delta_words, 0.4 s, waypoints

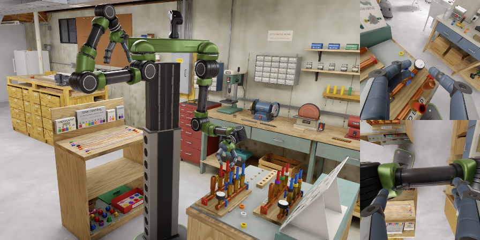R -313 90 1437, 1 100 0, -61 0 -79, 126, tips 0 -75 146, 12 74 147, -12 74 147. L 268 620 1374, -15 57 -81, -98 -18 6, 35, tips 0 27 145, 12 -26 146, -12 -26 147. Base. Camera 1733, 1 27 96, 100 -3 0

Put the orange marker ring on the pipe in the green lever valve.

R right 1 near 1 L right 76 down 20 near 39 tipaway 32 ccw 17 tipleft 3t500500500i500500500m500500500 B500500500
